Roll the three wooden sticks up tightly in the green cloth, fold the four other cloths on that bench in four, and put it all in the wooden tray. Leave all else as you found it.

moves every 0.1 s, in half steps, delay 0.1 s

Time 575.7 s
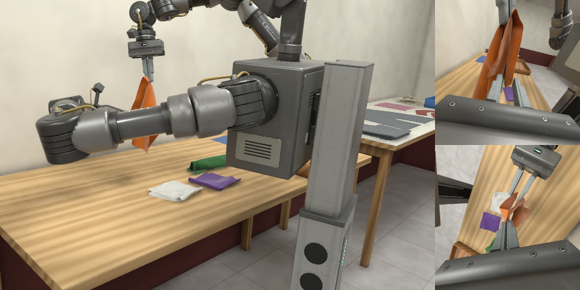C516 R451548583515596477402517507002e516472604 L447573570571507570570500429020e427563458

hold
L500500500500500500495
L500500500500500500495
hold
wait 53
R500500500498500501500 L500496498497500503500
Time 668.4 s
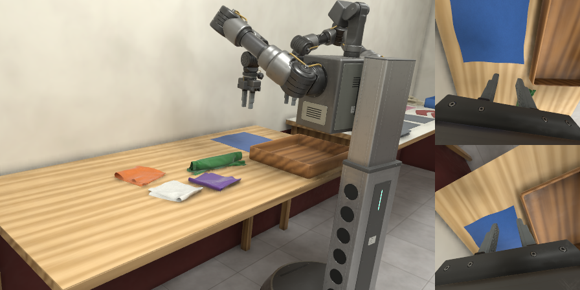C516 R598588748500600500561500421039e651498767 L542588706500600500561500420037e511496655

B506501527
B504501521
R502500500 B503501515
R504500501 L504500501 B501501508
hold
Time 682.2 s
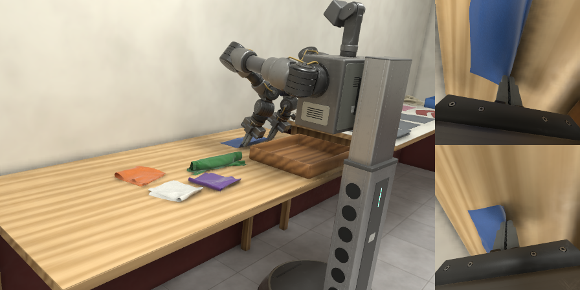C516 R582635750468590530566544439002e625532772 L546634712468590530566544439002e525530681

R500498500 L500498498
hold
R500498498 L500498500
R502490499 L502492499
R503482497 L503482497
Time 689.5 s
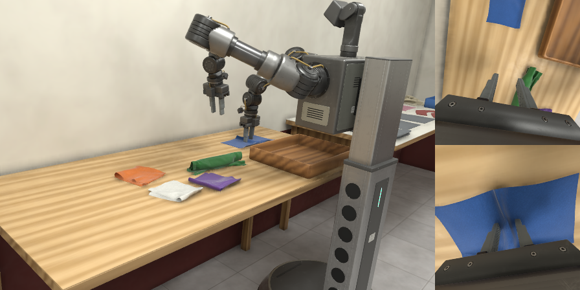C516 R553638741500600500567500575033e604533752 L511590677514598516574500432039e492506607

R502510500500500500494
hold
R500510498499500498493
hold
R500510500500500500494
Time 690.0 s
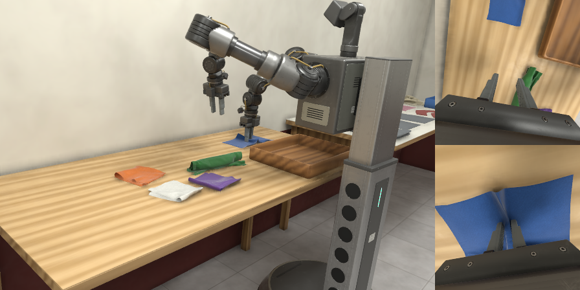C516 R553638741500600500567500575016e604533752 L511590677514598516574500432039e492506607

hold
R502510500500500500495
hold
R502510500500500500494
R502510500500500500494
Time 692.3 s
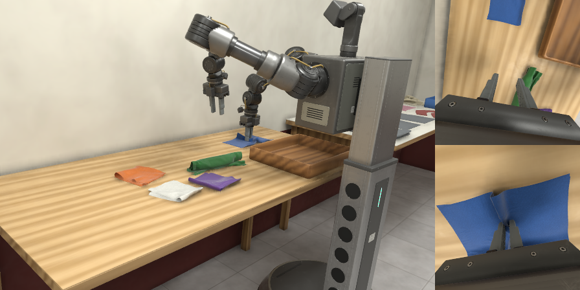C516 R553636741500600500567500574010e604532753 L511590677514598516574500432039e492506607

R502482500
R502478500
R500476498
R500476498
R500478500
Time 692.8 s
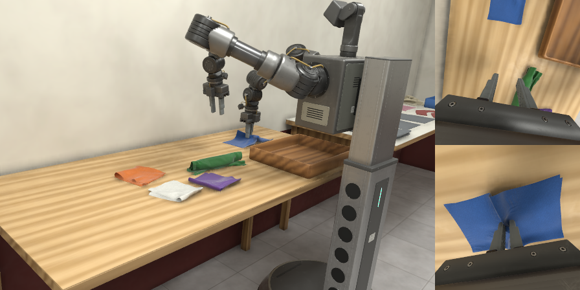C516 R554631741500600500567500574010e605528753 L511590677514598516574500432039e492506607

R500478500
R500480500
R500480500
R500484500
R500486500
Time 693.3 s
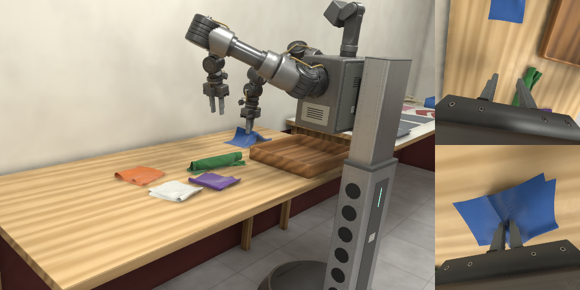C516 R553626741500600500567500574010e606525753 L511590677514598516574500432039e492506607

R502492500
R502494500
hold
hold
hold
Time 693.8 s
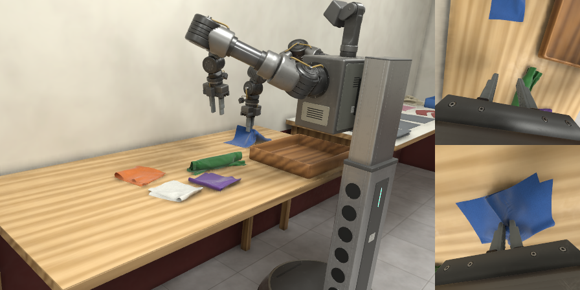C516 R554624741500600500567500574010e606524754 L511590677514598516574500432039e492506607

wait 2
R500502500
R500504500
R500510500
R500514500
R500516500
R500518500
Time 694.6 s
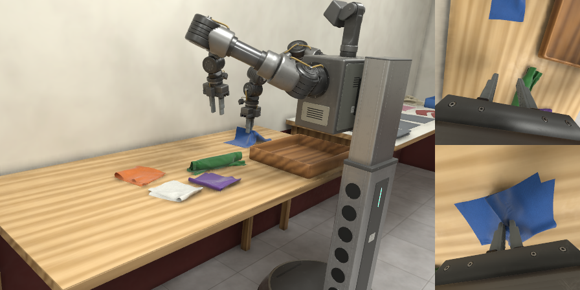C516 R553626741500600500567500574010e606525753 L511590677514598516574500432039e492506607

R500518500
R502516500
R502514500
R500512500
R500508500
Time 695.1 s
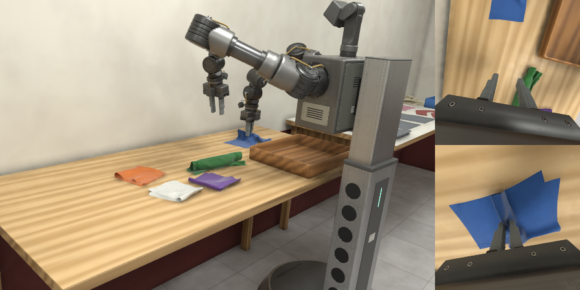C516 R554630741500600500567500574010e605528754 L511590677514598516574500432039e492506607

R500504500500500500510
R500504498500500500506
R500506500500500500518
R500506500
R500504500500500500524
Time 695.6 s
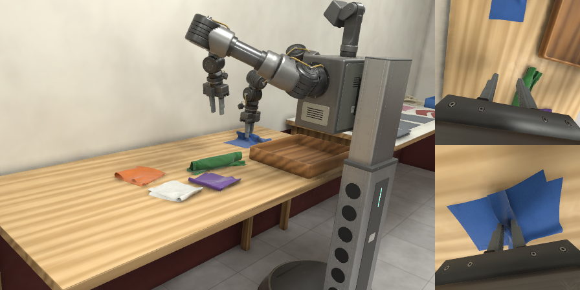C516 R553632741500600500567500574016e605529753 L511590677514598516574500432039e492506607

R500504498
R500504498500500500519
R500506500
R500508500500500500506
R502508500
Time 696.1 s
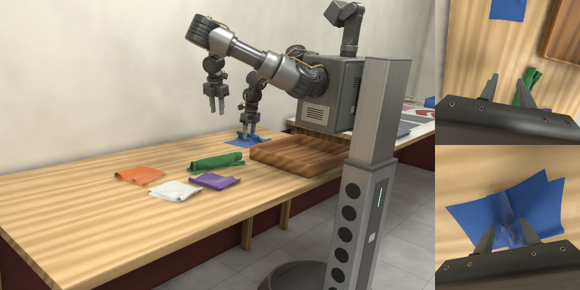C516 R553633741500600500567500574057e605530753 L511590677514598516574500432039e492506607

R500508500
R500508500
R500508500
hold
hold
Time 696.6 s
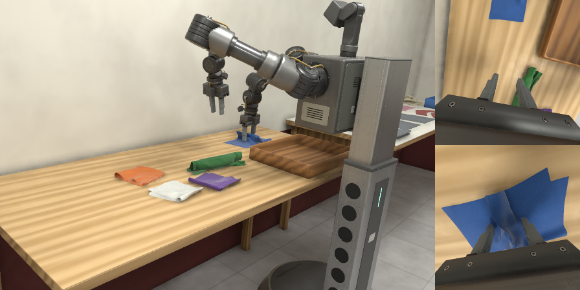C516 R553636741500600500567500574058e604532753 L511590677514598516574500432039e492506607

hold
R500496500 L503504505
R502492500 L505508512498500501500
R501486502 L513516524
R503482503500500500497 L518524535497500503500
R503476503500500500497 L522532545497500505500e508502570
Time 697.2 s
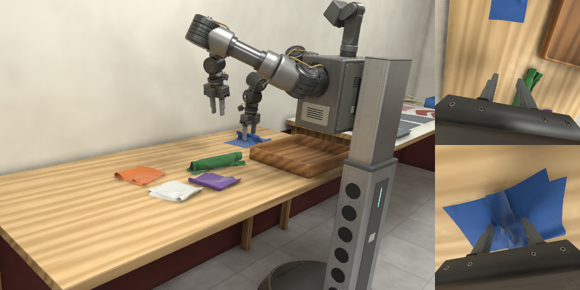C516 R554634741500600500567500574058e605530754 L513593680514598514573500432039e493507614

R505472503 L525536551495500505500e512502579
R506470508 L526536554495500505500
R508472510500500500491 L526538554495500503500
R511478515 L526536554497500503500
R512486519500500500493 L525538551497498505500
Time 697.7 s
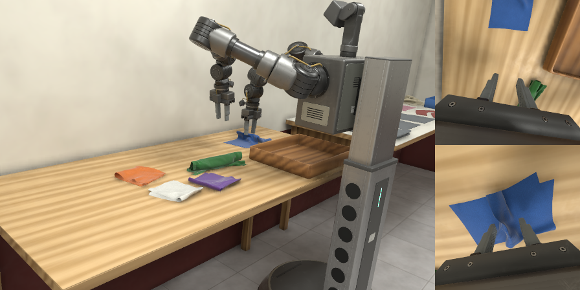C516 R555627743500600500567500574046e607526755 L518601692510599510573500432039e495508630

R513494524 L525536551497498505500
R514500526500500500492e510490509 L526536552495500505500
R516502527e512494511 L526536554495500505500
R516504527500500498492 L526538554497500505500
R516504527 L525538551497500505500
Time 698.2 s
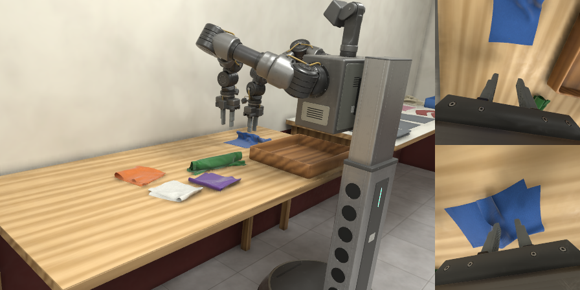C516 R558626749500600500567500574031e611523758 L525611705506600506574500433039e501514649

R514504526500500500491 L525536551497500503500
R514506526 L525536551495500503500
R513510524 L526536552497498505500e549524568
R510516519 L526538552497498505500
R507522512 L525540549497500505500
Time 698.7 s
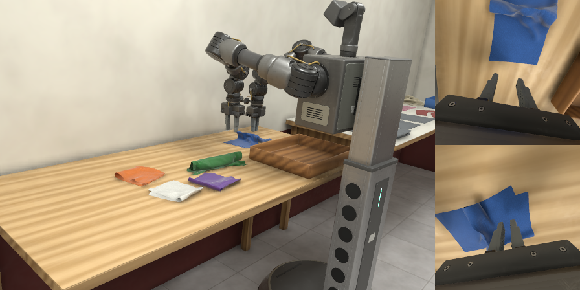C516 R562628756500600500567500574014e614525762 L531621720502600502574500433039e514522669

R504526507e504528509 L521546540
R501526502e504532509 L516548529
R500522500 L512542517
R500516500 L510534511500500500500
R500510500 L507524506
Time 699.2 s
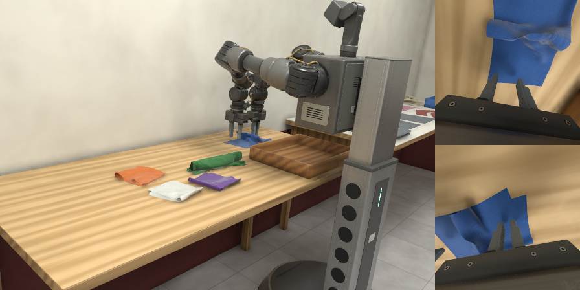C516 R563633757500600500567500574014e615530763 L536631728500600500574500433039e520530677

R500506498 L505516503
R500504500 L501508502
R500504500
R500504500 L500504500
R500506500 L500506500
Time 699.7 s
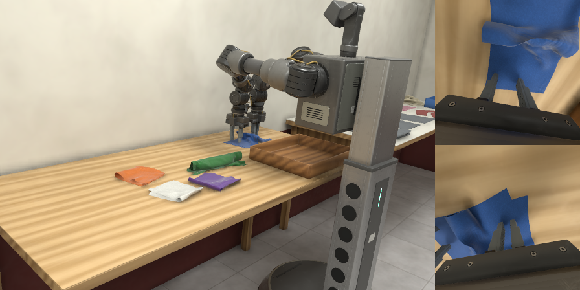C516 R563635757500600500567500574014e614532763 L537635729500600500574500433039e521533679

R500508500 L500508500
R500510500 L500510500
R500510498 L500510500
R500508498 L500508500
R500506500 L500506500
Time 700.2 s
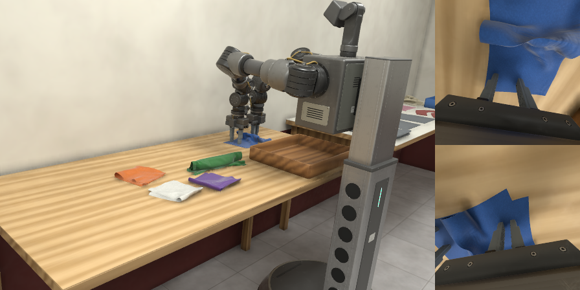C516 R563637757500600500567500574014e614534763 L537637729500600500574500433039e521535679

R500508500500500500497 L500508500
R500508500500500500496
R500510500500500500508 L500508500
R502510500
R503510503 L499508498
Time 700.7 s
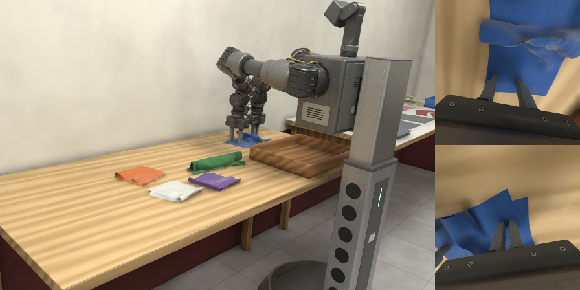C516 R563638757500600501567500574010e614534763 L537637729500600500574500433039e522535679

R505510505 L497508495
R508510508 L494508492
R510510511 L492508492
R511510513 L490508489
R511510513 L488508489
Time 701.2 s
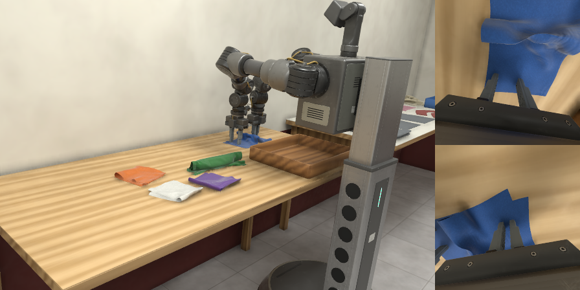C516 R563638758500600500567500574011e615534764 L536637728500600501574500433039e520535678

R513510514 L488508489
R513510514 L488508489
R513510515 L488508489
R511510515 L488508489
R511510513 L488508491
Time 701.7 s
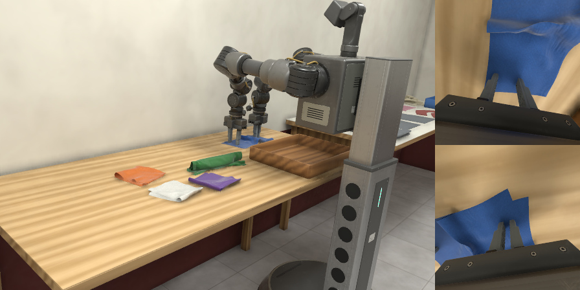C516 R566638761500600500567500574011e618533766 L534637726500600501574500433039e518534676

R511510513 L488508491
R513510514e514514512 L488508489
R513510514e514516512 L488508489
R511510513e510514509 L488508489
R510510511e507508506 L490508491
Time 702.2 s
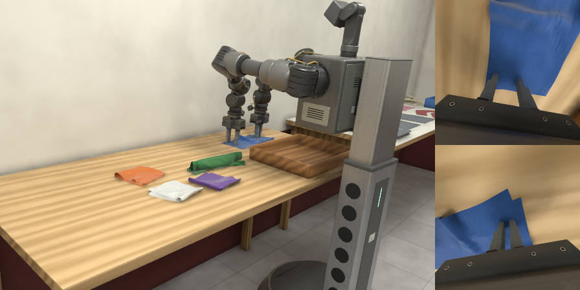C516 R568637763499600500567500574011e620534768 L532637724500600501574500433039e516534674

R508510510e507508506 L492508492
R508510508
L495508495
hold
hold
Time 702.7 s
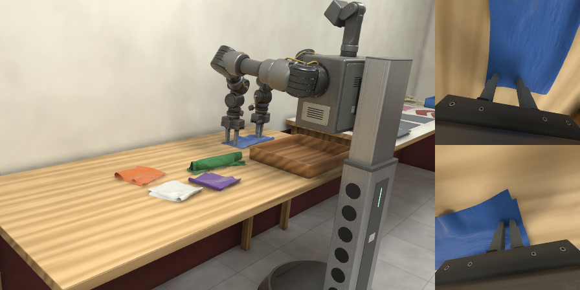C516 R569637764499600500567500574011e621535769 L531637723500600501574500433039e515534673

hold
R503508505
R503504505 L497504497
R503498505 L495498497
R503492503 L497492497
R502486500 L498486500
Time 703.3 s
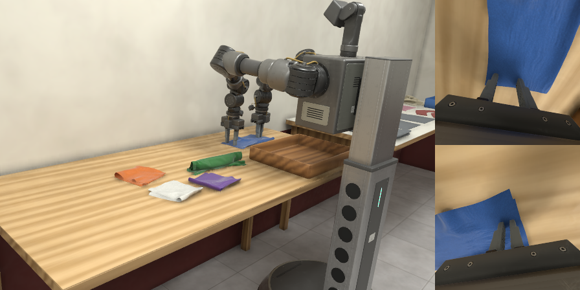C516 R570637765500600500567500574012e621535769 L531637722500600500574500433039e515534673

R500482500 L500482500e504480501
R500484500 L500484498
R500488500 L500486498
R500492500 L502492500
R498494500500500500503 L500494500
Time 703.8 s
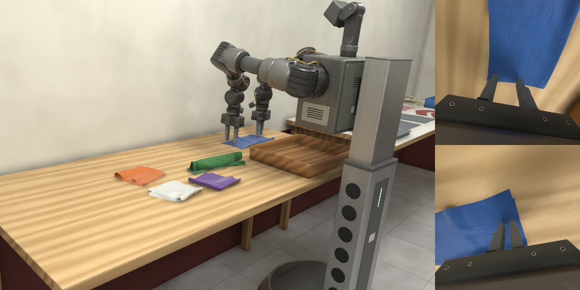C516 R570634765500600500567500574012e622532770 L531633722500600500574500433039e515530673

R497494497 L499492498
R496492493500500500507 L494486492
R491490487 L489474487
R488486483500500500505 L482462481
R483484477 L480454472
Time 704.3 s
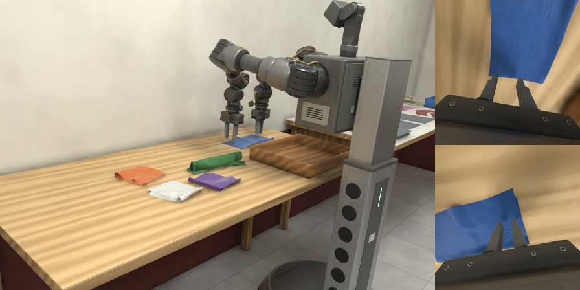C516 R568632763500600500567500574023e622531769 L529629721500600500574500433039e514528671

R480486472500500500504 L478452462502500499500
R479490468 L480454454505500497500
R479494466500500500503 L481456450505500495500
R479498466 L484460447506500493500
R479500466500500500503 L484460447506500493500
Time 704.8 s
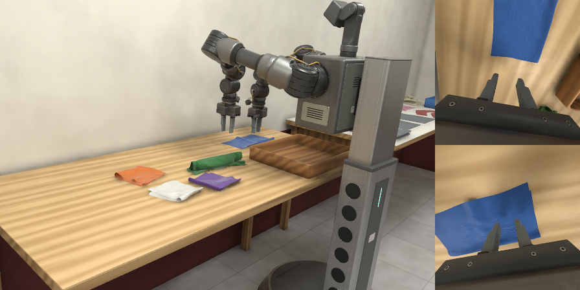C516 R563629756500600500567500574031e617530765 L524618710502600504574501433039e506519659

R479500466 L484460447506502493500e468468428
R479498466500500500504 L484460447506502493500
R481498467 L484460447506500493500
R481500467500500500504 L484460447506500493500
R479502468 L484460447505500495500
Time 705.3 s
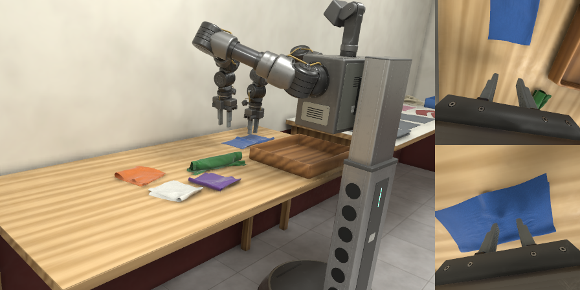C516 R558629747500600500567500574042e611531760 L520607695508599510574500433039e496511635

R481506469 L484460449505502495500
R485514476 L485462451505502495500
R492524484 L486466455503500495500
R496526493 L491472463503500495500
R499522498 L493478471
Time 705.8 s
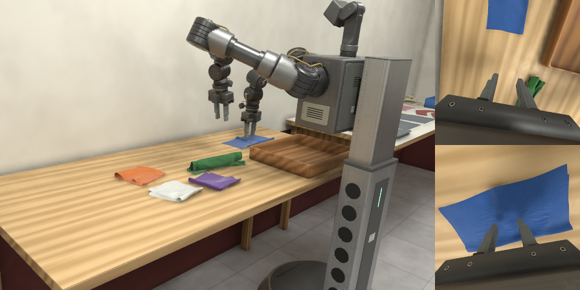C516 R555632741500600500567500574042e607533756 L516598684512598514573500432039e493508620

R500514502 L495484480502500499500
R502510500 L497492487500500498500
R502506500
R500504500
R500504500
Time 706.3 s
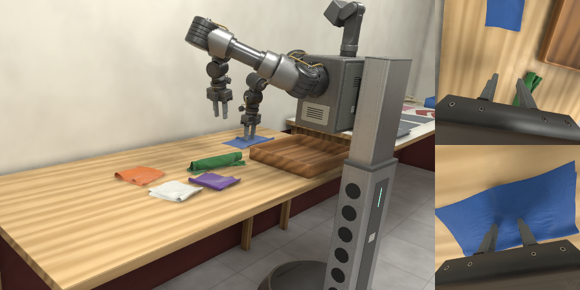C516 R555635741500600500567500574042e606536756 L515596680514598515573500432039e492508613

R500506500
R500508500 L500498500
R500510500
R500510500
R500508500
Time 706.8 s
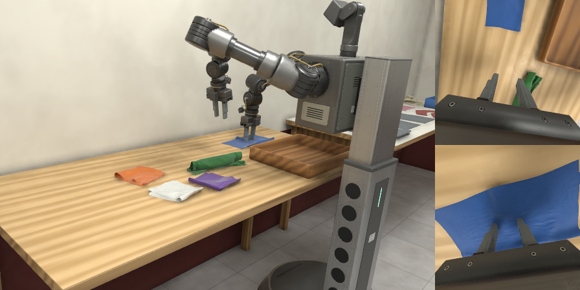C516 R554637741500600500567500574042e606537755 L515595680514598515573500432039e492508613

R500506500
R500508500
R500510500
hold
hold
R500510500500500500494
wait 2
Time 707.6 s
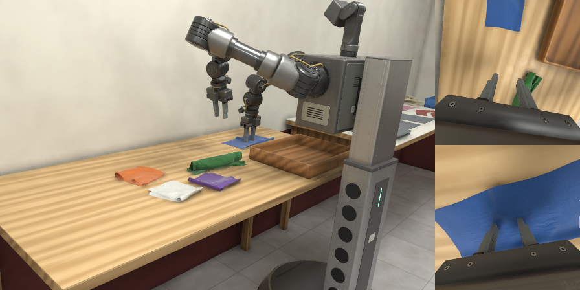C516 R554638741500600500567500574042e606538755 L515595680514598515573500432039e492508613

hold
R502510500500500498494
hold
R502510500500500500495
hold
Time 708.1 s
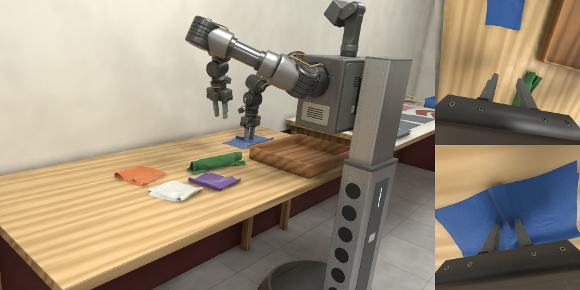C516 R554638741500600501567500574031e606538755 L515595680514598515573500432039e492508613

R502510500500500500493
R502510500
R502510500499500498495
hold
R502510500500500500494
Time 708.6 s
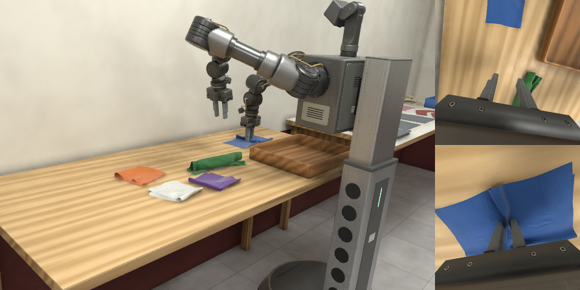C516 R554638741500600500567500574016e606538755 L515595680514598515573500432039e492508613

hold
R502510500500500500495
hold
hold
hold
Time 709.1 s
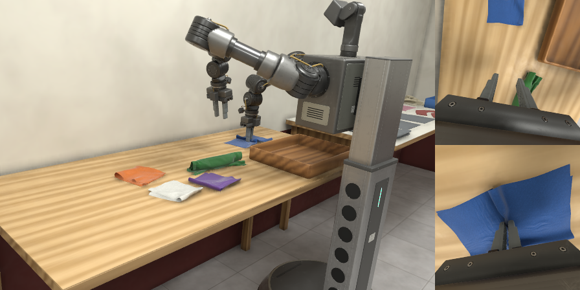C516 R554638741500600500567500574006e606538756 L515595680514598515573500432039e492508613

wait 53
R502508500
R502506500
R502502500
R500500500
R500498500500500500495
hold
hold
